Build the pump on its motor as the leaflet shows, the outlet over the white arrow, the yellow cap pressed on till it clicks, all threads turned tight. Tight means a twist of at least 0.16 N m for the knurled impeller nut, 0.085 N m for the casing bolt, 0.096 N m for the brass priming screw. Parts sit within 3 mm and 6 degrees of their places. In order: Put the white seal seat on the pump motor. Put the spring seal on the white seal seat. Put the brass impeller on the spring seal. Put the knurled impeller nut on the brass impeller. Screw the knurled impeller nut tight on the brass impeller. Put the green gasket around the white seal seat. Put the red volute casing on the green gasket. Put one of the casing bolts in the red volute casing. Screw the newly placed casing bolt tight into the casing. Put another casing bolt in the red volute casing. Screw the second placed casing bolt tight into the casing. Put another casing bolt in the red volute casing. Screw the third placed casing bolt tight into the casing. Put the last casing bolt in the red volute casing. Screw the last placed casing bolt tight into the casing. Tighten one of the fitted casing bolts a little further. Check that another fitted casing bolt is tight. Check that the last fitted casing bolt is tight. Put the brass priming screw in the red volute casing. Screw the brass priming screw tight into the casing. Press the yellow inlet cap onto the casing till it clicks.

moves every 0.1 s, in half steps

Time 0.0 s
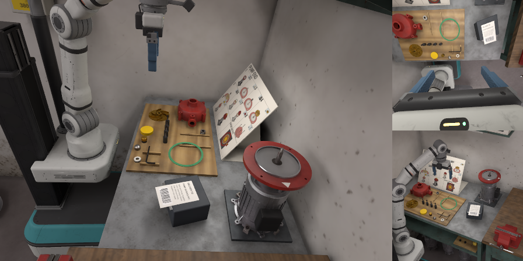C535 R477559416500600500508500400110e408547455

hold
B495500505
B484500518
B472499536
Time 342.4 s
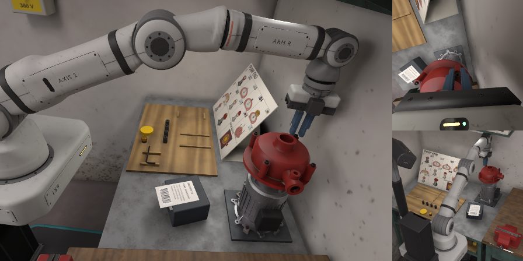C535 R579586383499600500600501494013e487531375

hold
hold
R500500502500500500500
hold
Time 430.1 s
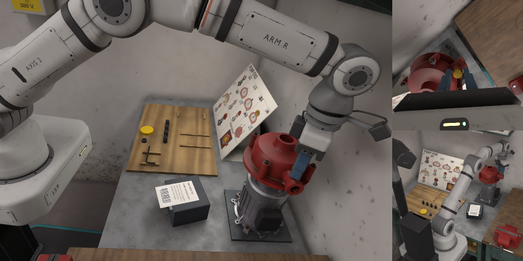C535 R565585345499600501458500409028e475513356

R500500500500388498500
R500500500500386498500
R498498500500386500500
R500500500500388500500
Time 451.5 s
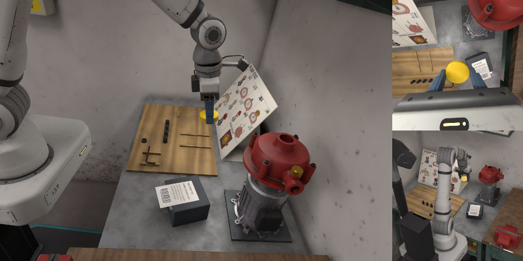C535 R521587396515599501501501400054e435483376

R560444432499500496500
R562444432499502496500
R562444432499502494500
R565448433499500494500
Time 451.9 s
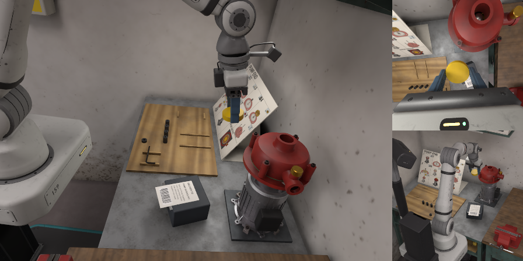C535 R534574381519598501501501400054e437483371

R571456436
R583478446498500498500
R593498458
R597518471500500502500
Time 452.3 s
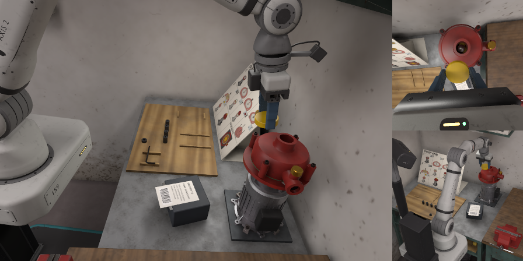C535 R553571370519598501501501400054e450490368

R591528480500500508500
R565526490499500518500
R536516494498500524500
R513506498498500522500
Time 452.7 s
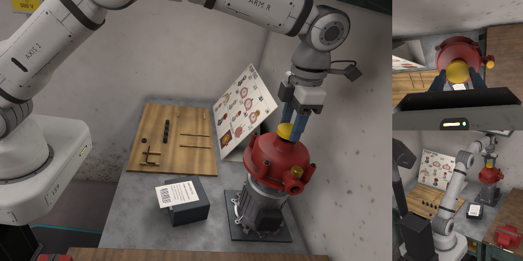C535 R565575368505600500501500400054e469505367

R502502498499500516500
R498500500500500508500
R498500500
hold
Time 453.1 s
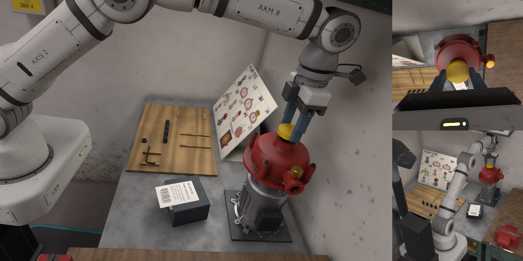C535 R565575368499600500501500400054e474510367

hold
R498508498500502500500
R496514497
R496516497
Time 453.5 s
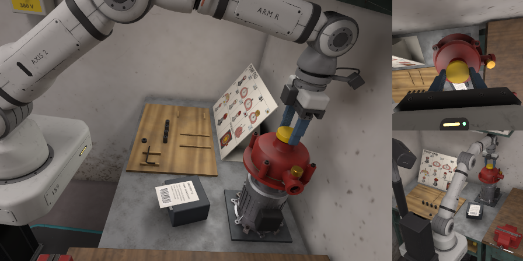C535 R565577367499600500500500400054e473510367

R498516498
R500518500
R500516500
R500510500
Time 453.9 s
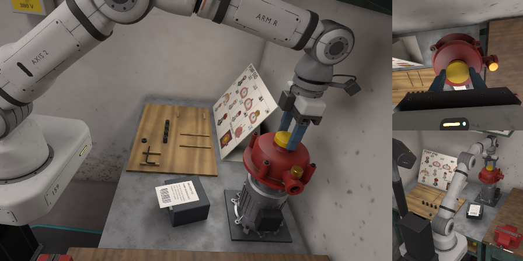C535 R565580367500600500500500400054e474510367

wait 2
R500508500
R500512500
R498516500
R498520500
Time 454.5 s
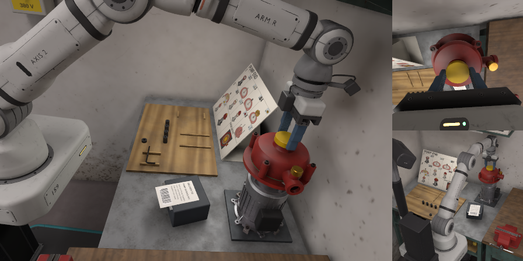C535 R565581367500600500500500400054e474510367

hold
hold
R500512500
R500506500
R500500500
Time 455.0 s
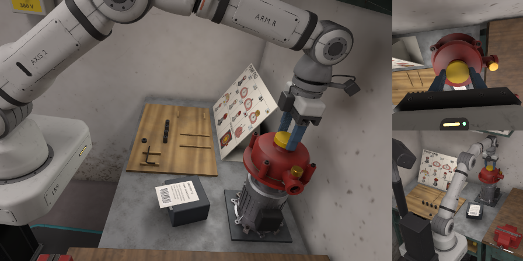C535 R565581367500600500500500400054e474510367

R500496500
R500494500
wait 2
R500494500500500500514
hold
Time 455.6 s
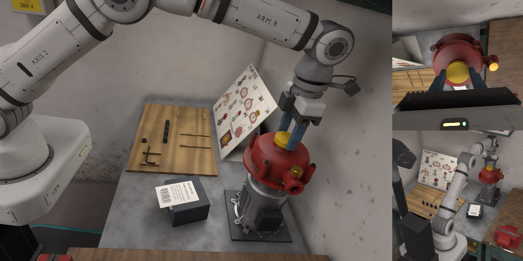C535 R565581367499600500500500400054e474510367

hold
hold
hold
hold
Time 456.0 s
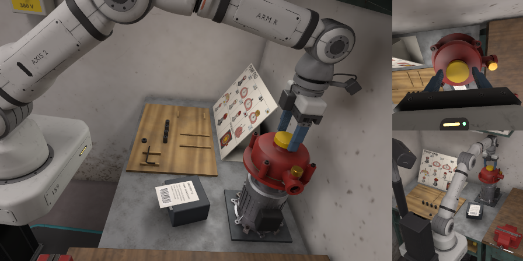C535 R565580367499600500500500400068e474510367

hold
hold
R500482500501500496500
R500466500501500492500
R498470500500500480500
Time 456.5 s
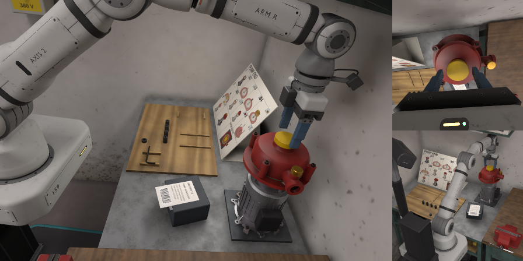C535 R565577367502600501500501400068e472508367

R498486500500500467500
R498490502501500464500
R498490502501500464540
R495484507502500466540
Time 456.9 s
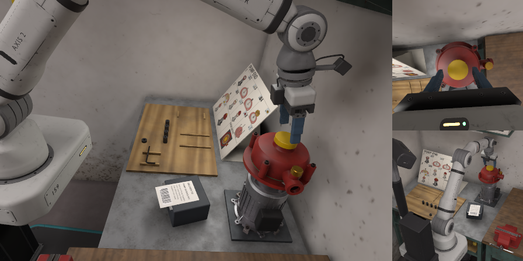C535 R565574367527596501500501400068e459496367

R485470515502500470540
R467448533501500482536
R451432546501500496500
R431432540499500508500
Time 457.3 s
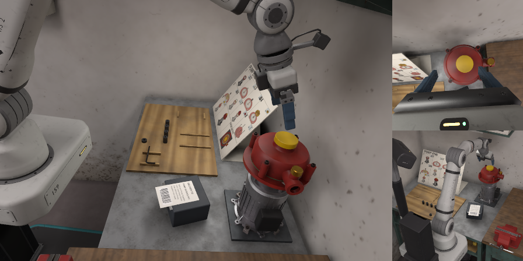C535 R558564374541591502500502400101e445487369

R412446522499500516500
R399468497500500524500
R393486476498500532500
R389496465499500536500
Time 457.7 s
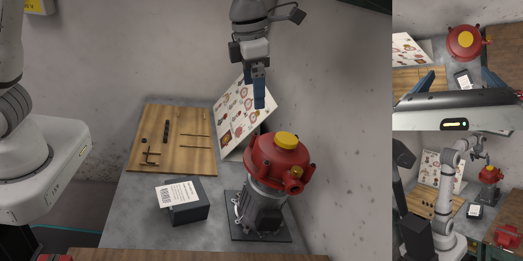C535 R537557375526597501500501400110e432481369

R389502463499500536500
R398516467500500533500
R418532472499500528500
R450540483499500518500
